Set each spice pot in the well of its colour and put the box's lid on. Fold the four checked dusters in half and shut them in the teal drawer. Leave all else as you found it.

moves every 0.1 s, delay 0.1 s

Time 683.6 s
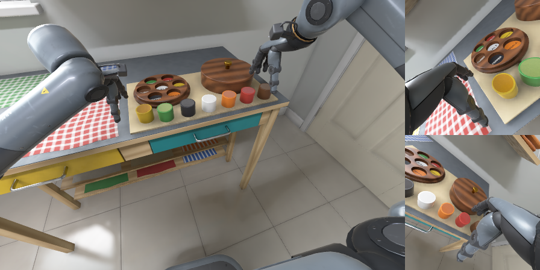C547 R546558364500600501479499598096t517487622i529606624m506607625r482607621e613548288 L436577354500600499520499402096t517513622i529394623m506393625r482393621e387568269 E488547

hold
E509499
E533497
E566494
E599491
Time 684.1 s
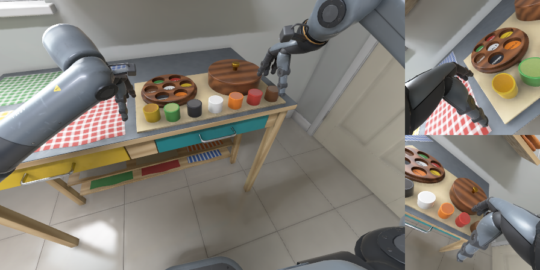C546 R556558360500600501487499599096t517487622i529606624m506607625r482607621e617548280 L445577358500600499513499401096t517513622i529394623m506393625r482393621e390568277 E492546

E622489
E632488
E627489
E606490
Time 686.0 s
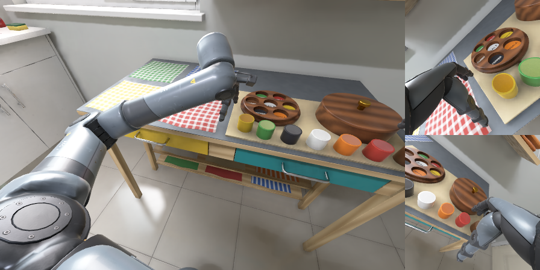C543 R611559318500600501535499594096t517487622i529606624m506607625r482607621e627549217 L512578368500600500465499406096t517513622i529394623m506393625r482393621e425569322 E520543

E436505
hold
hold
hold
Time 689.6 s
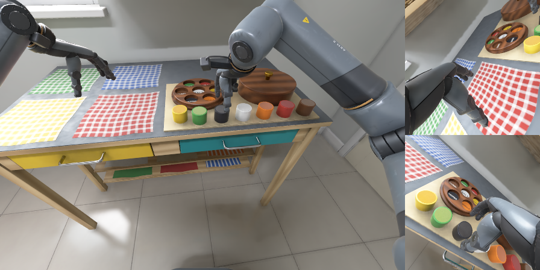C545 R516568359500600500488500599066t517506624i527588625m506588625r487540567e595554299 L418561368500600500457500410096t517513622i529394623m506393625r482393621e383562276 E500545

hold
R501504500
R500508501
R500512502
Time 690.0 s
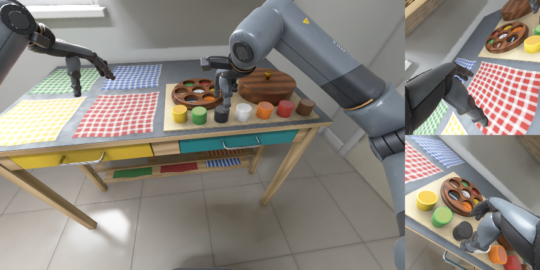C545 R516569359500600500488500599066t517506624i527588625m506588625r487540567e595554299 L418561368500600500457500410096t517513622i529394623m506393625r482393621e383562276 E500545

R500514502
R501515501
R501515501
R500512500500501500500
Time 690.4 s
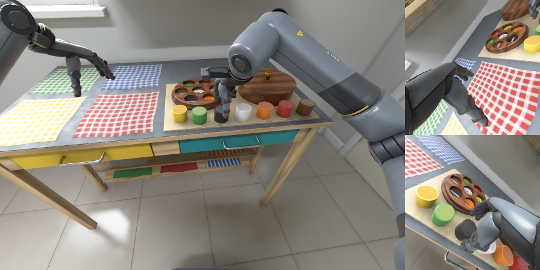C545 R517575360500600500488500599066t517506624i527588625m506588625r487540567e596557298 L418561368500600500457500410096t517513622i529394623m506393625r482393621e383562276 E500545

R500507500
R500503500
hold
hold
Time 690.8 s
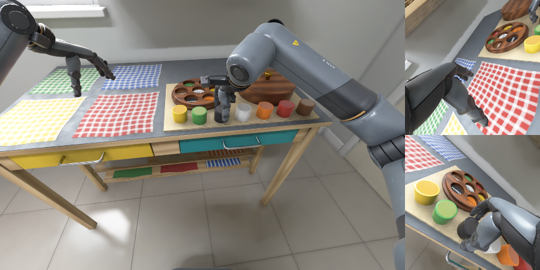C545 R517578360500600500489500599066t517506624i527588625m506588625r487540567e596558298 L418561368500600500457500410096t517513622i529394623m506393625r482393621e383562276 E500545

Rt500502500i500498500m500497500
Rt500504500i500496500m500495500
Rt500504500i500496500m500495500
Rt500504500i500496500m500495500
Rt500504500i500496500m500495500
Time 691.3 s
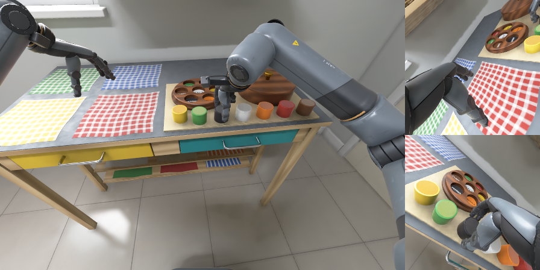C545 R517579360500600500489500599058t517509624i527584625m506583625r487540567e596558298 L418561368500600500457500410096t517513622i529394623m506393625r482393621e383562276 E500545

Rt500504500i500495500m500495500
Rt500504500i500495500m500495500
Rt500504500i500495500m500495500
Rt500504500i500495500m500495500
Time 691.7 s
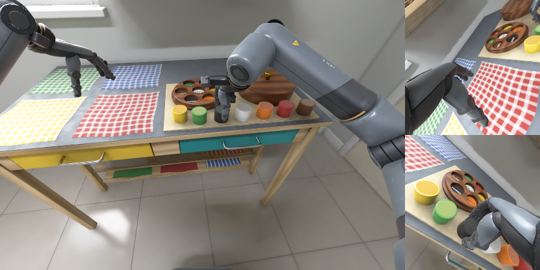C545 R517578360500600500489500599048t517513624i526579625m506577625r487540567e596558298 L418561368500600500457500410096t517513622i529394623m506393625r482393621e383562276 E500545

Rt500504500i500495500m500495500
Rt500502500i500499500m500499500
Rt500509499i500497499m500497499r500500498
Rt501515498i500494499m500494498r500500497
Rt501517498i499493499m500493498
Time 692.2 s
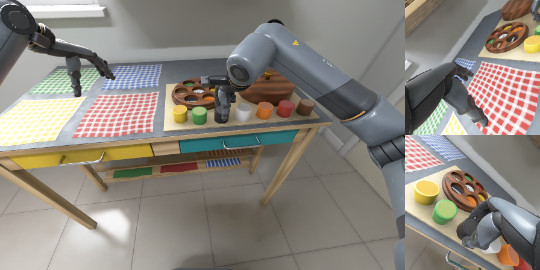C545 R517578360500600500489500599044t517515624i526576625m506575625r487540566e596558298 L418561368500600500457500410096t517513622i529394623m506393625r482393621e383562276 E500545

Rt501517497i499491499m500491498r500500497
Rr500500497
Rr500500497
Rr500500497
hold
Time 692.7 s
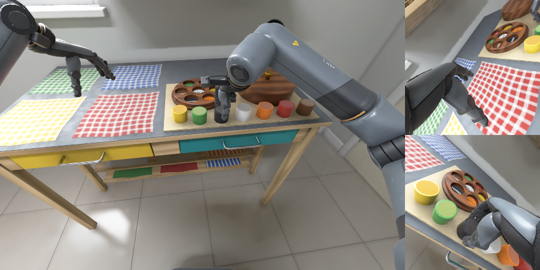C545 R517579360500600500489500599042t517516624i526576625m506574625r487540562e596558298 L418561368500600500457500410096t517513622i529394623m506393625r482393621e383562276 E500545

R500499499r500500497
R500492500
R500483500e496497503
R498476501r500501498
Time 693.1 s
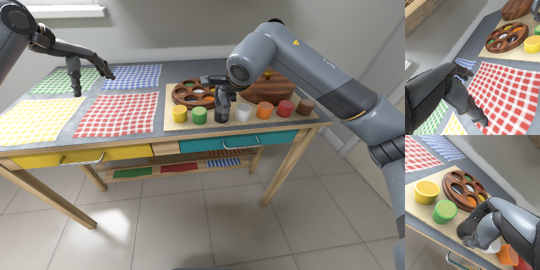C545 R517577360500600500489500599042t517516624i526576625m506574625r487541559e596558298 L418561368500600500457500410096t517513622i529394623m506393625r482393621e383562276 E500545

R496473503501499499500
R488477509
R480484516t502517497r500502499
R476492521
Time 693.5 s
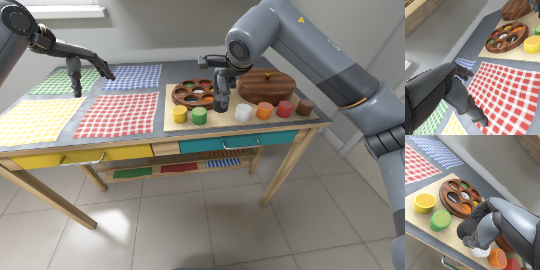C545 R514567362500600501488499599042t517516624i526576625m506574625r487541557e592554301 L418561368500600500457500410096t517513622i529394623m506393625r482393621e383562276 E500545

R474498522
R474500522
R474500522 L500499499
R474500522
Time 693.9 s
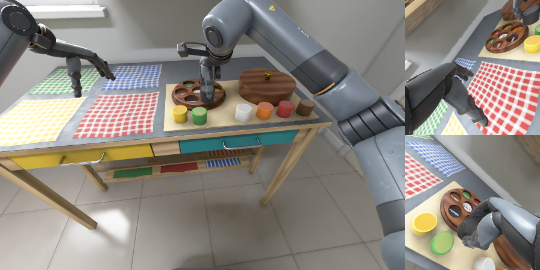C545 R503565371501600500488500599042t517516624i526576625m506574625r486543556e579550307 L418561368500600500457500410096t517513622i529394623m506393625r482393621e383562276 E500545

R474501521
R478505518
R484510514
R492513508
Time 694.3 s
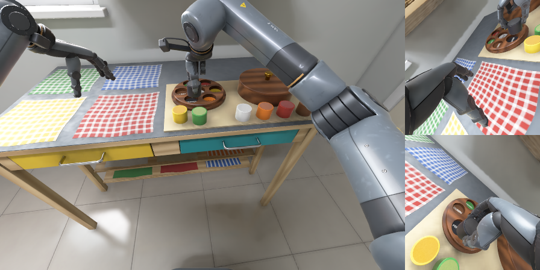C545 R493566380501600500488500599042t517516624i526576625m506574625r486543556e567547311 L418561368500600500457500410096t517513622i529394623m506393625r482393621e383562276 E500545

R497512502
R500507499e502508500
R501502500 Le499498499
hold
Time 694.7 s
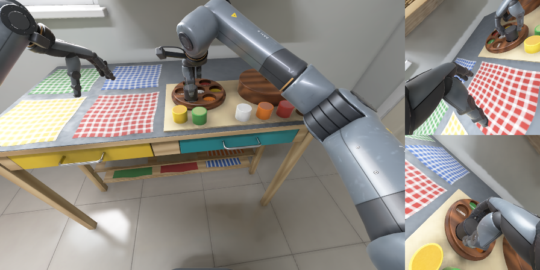C545 R490570382500600500488500599042t517516624i526576625m506574625r486543556e565549311 L418560368500600500457500410096t517513622i529394623m506393625r482393621e383561276 E500545

hold
hold
R500500500
R500501500
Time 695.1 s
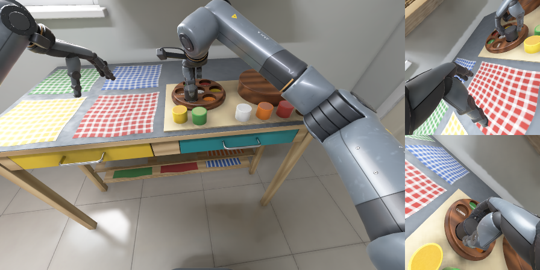C545 R490571383500600501488500599042t517516624i526576625m506574625r486543556e565549311 L418561368500600500457500410096t517513622i529394623m506393625r482393621e382561276 E500545

R500503500
R500504500
R500505500
R500505499
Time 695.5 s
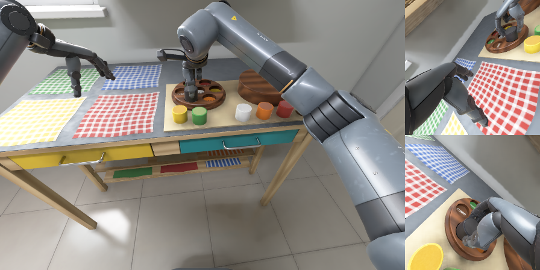C545 R490572383500600501488500599042t517516624i526576625m506574625r486543556e565550311 L418561368500600500457500410096t517513622i529394623m506393625r482393621e382561276 E500545

R500505499
R500505500
R500505500
R500505500
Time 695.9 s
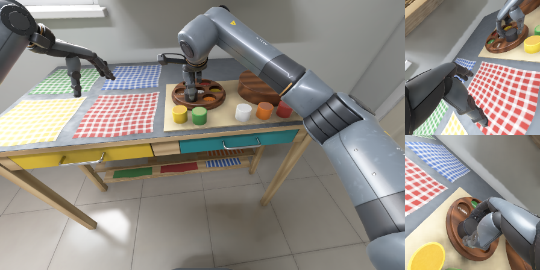C545 R490575383500600501488499599042t517516624i526576625m506574625r486543556e566551311 L418561368500600500457500410096t517513622i529394623m506393625r482393621e382561276 E500545

R500505500e499505500
R500504499e499505500
R500500500e500500500
Re501496500
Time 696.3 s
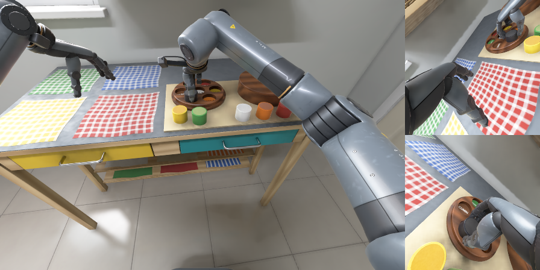C545 R490576383500600501488499599042t517516623i526576625m506574625r486543556e566553311 L418561368500600500457500410096t517513622i529394623m506393625r482393621e382561276 E500545

R500500500
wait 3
Rt501513498i499493499m500493498
Rt500505500i500497500m500497500
Rt500499500i500501500m500501500
Rt500499500
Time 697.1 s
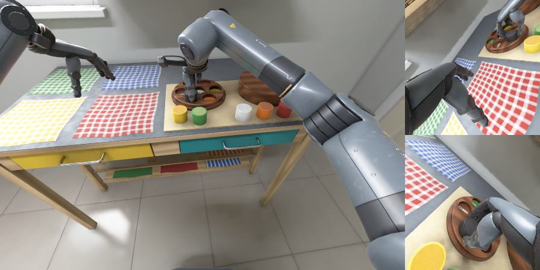C545 R490576383500600501488499599045t517514624i526577625m506575625r486543556e566552311 L418561368500600500457500410096t517513622i529394623m506393625r482393621e382561276 E500545

Rt500499500i500502500m500502500
Rt500498500i500502500m500502500
Rt500496500i500505500m500506500r500499501
Ri500504500r500499505
Rt500499500i500502500r500499505
Rt500501500r500499505
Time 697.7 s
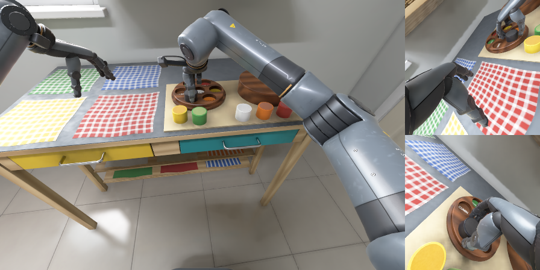C545 R490576383500600501488500599054t517511624i527582625m506581625r487542559e566552311 L418561368500600500457500410096t517513622i529394623m506393625r482393621e382561276 E500545

Rr500499505
Rr500499505
Rr500499504
hold
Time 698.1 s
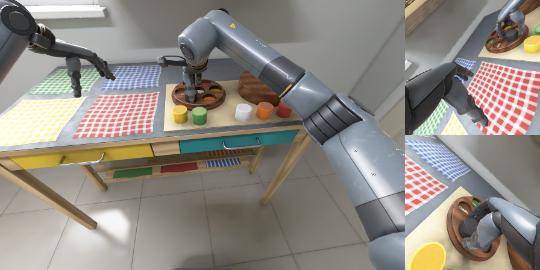C545 R490576383500600501488500599053t517512624i527582625m506582625r487541565e566552311 L418561368500600500457500410096t517513622i529394623m506393625r482393621e382561276 E500545

hold
R500490500t500499500i500501500m500501500
R502480499
R511476497
R522479494t500499500i500501500
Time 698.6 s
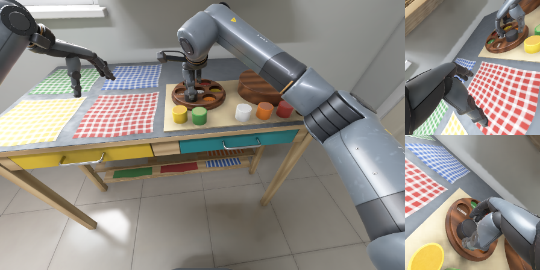C545 R490572382500600501488500599054t517511624i527582625m506583625r487540566e566549311 L418561368500600500457500410096t517513622i529394623m506393625r482393621e382561275 E500545

R532488491499499500500e527503494
R540498489
R543502488499499500500
R543501488
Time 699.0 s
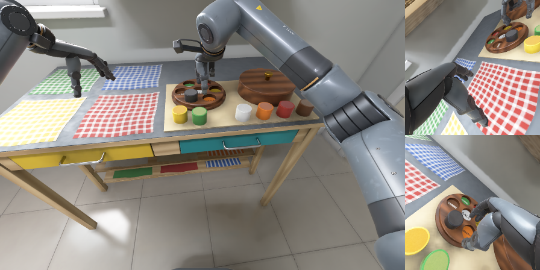C545 R503566379500600500487500599055t517511624i527583625m506583625r487540566e577550308 L418561368500600500457500410096t517513622i529394623m506393625r482393621e382561275 E500545

R542501488499499500500
R542501488
R542502488499499500500e531508480
R542502488
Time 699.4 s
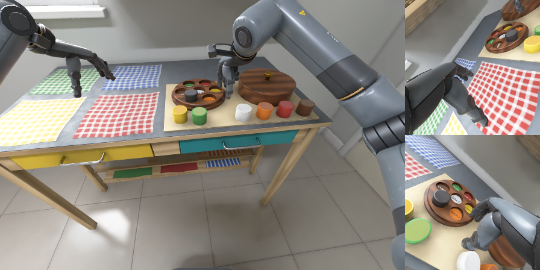C545 R522567373500600500486500599056t517511624i527583625m506583625r487540566e593552301 L418561368500600500457500410096t517513622i529394623m506393625r482393621e382561276 E500545

R542502488500499500500
R542500488500499500500
R543502488499499500500
R540505489499499500500
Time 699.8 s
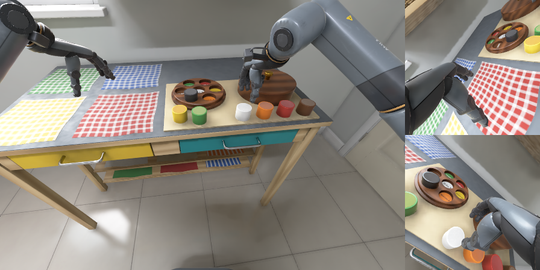C545 R540567368500600501485499599056t517511624i527583625m506583625r487540566e606553290 L418560368500600500457500410096t517513622i529394623m506393625r482393621e382561276 E500545

R529515492499499500500
R516524495
R506525498
R501519499e502511495
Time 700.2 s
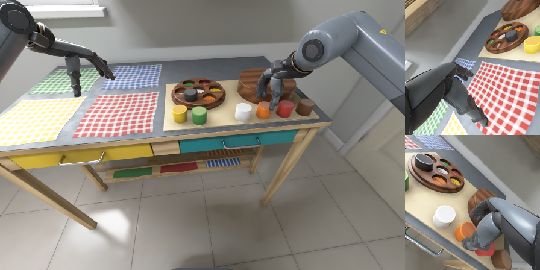C545 R553573364500600500483500599056t517511624i527583625m506583625r487540566e615555279 L418560368500600500457500410096t517513622i529394623m506393625r482393621e382561276 E500545

R500510500e500506499
Re500501500
R500500500
hold
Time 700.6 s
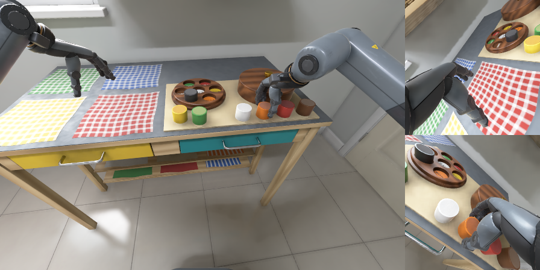C545 R553578364500600500483500599056t517511624i527583625m506583625r487540566e615557278 L418561368500600500457500410096t517513622i529394623m506393625r482393621e382561276 E500545

Rt500503500i500498500m500497500
Rt500505500i500496500m500494500
Rt500505500i500496500
Rt500504500i500495500m500494500
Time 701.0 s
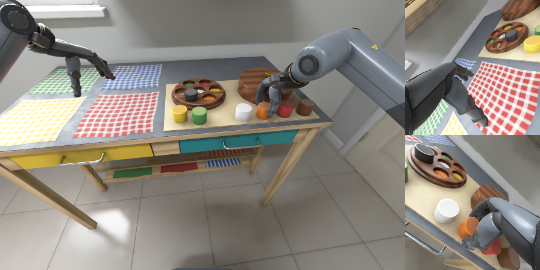C545 R553579364500600500483500599049t517514624i527580625m506579625r487540566e615558278 L418561368500600500457500410096t517513622i529394623m506393625r482393621e382561276 E500545

Rt500504500i500495500m500494500
Rt500499500i499494500m500499500
Ri499494500m500500499
Rt500506499i500498499m500496498
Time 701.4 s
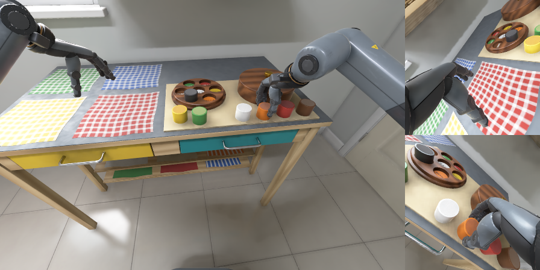C545 R553579364500600500483500599045t517514624i526575625m506576625r487540566e615558278 L418561368500600500457500410096t517513622i529394623m506393625r482393621e382561276 E500545

Rt501514498i500496499m500493498r500500497
Rt501519497i500495498m500491498
Ri500493499r500500497
Ri499492499m500491498r500500497
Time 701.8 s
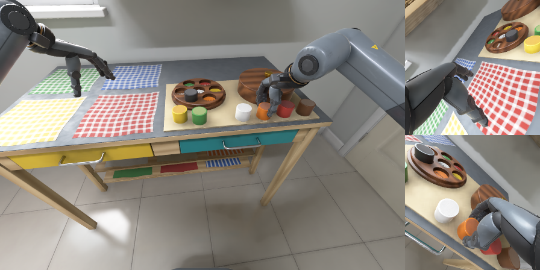C545 R553579364500600500483500599043t517516623i526575624m506575624r487540564e615558278 L418561368500600500457500410096t517513622i529394623m506393625r482393621e382561276 E500545

Rr500500497
Rr500500497
hold
R500498500r500501497
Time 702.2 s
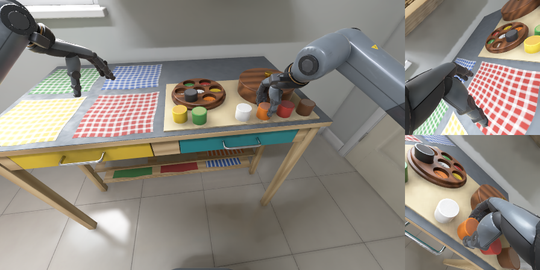C545 R553579364500600500483500599042t517516623i526575625m506575624r487540560e615558278 L418561368500600500457500410096t517513622i529394623m506393625r482393621e382561276 E500545

R500491500
R500483500
R499475500r500501498
R497471502
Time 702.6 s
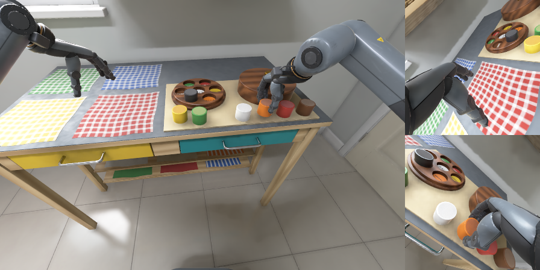C545 R553574364500600500483500599042t517516623i526575625m506575624r487541558e615556279 L418561368500600500457500410096t517513622i529394623m506393625r482393621e382561276 E500545

R487476506
R476485510500501500500
R469493513
R467497514500501500500
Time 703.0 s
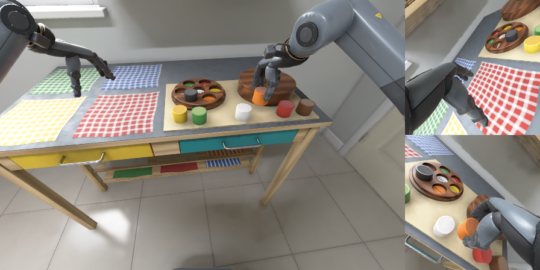C545 R546565367500600499484500599042t517516623i526575625m506575624r487542556e610553285 L418561368500600500457500410096t517513622i529394623m506393625r482393621e382561276 E500545

R467499514
R468500513501501500500
R467500514501501500500
R467499514501501500500e472499520
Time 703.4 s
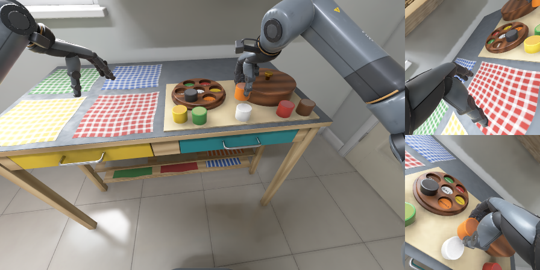C545 R532565374500600499485501599042t517516623i526575625m506575624r487542556e600552296 L418561368500600500457500410096t517513622i529394623m506393625r482393621e382561276 E500545

R466499514501501500500
R467500513501501500500
R467499513500501500500
R469500513500501500500
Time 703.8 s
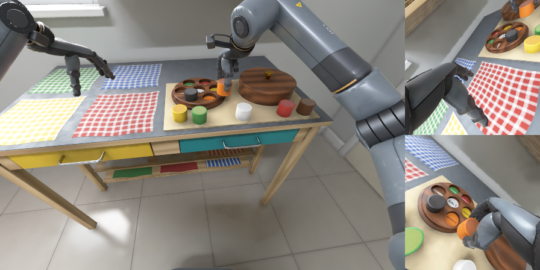C545 R518564380500600499487501599042t517516623i526575625m506575624r487542556e588550304 L418560368500600500457500410096t517513622i529394623m506393625r482393621e383561276 E500545

R473505511501501500500
R480511508
R490514504
R497513501
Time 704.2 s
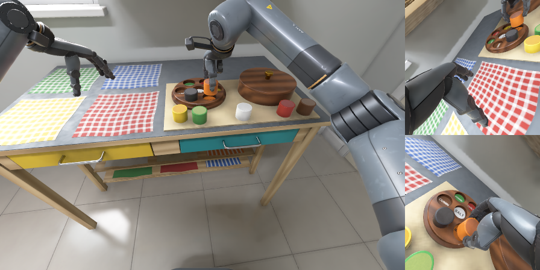C545 R507567384500600499488501599042t517516623i526575625m506575624r487542556e577548308 L418560368500600500457500410096t517513622i529394623m506393625r482393621e383561276 E500545

R500508500
hold
hold
hold
hold
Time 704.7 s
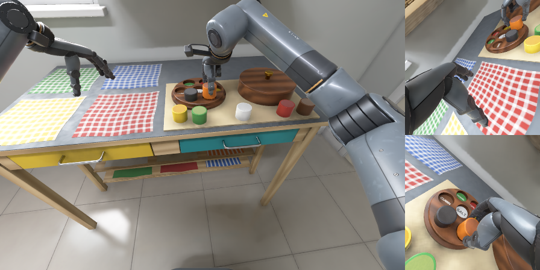C545 R507570385500600500488500599042t517516623i526575625m506575624r487542556e577550308 L418560368500600500457500410096t517513622i529394623m506393625r482393621e382561276 E500545

hold
R500502500
R500504500
R500505500
R500505500
R500505500
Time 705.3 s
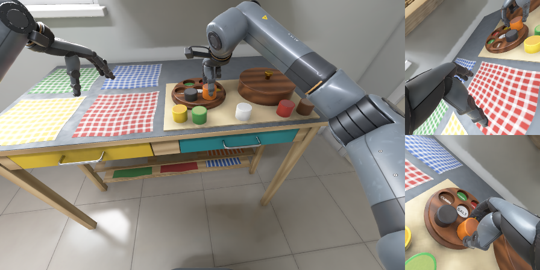C545 R507572385500600500488500599042t517516623i526575625m506575624r487542556e577551308 L418560368500600500457500410096t517513622i529394623m506393625r482393621e382561276 E500545

R501505499
R501505499
R500505500
R500505500
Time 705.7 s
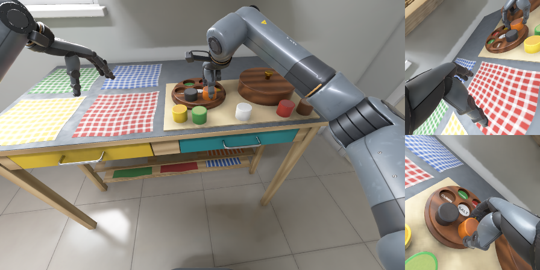C545 R507574385500600500488500599042t517516623i526575625m506575624r487542556e578552308 L418560368500600500457500410096t517513622i529394623m506393625r482393621e383561276 E500545

R500505500
R500504500
R500500500t502517498m500490498r500501500
hold
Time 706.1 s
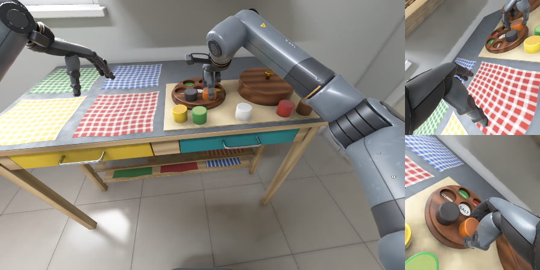C545 R507575385500600500488500599042t517516623i526575625m506575624r487542556e578552308 L418560368500600500457500410096t517513622i529394623m506393625r482393621e383561276 E500545

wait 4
Rt501512498i500495499m500493498
Rt500503500i500499500m500498500
Rt500499500i500501500m500501500
Rt500499500i500501500m500501500
Rt500498500i500502500m500502500
Rt500498500i500502500m500502500
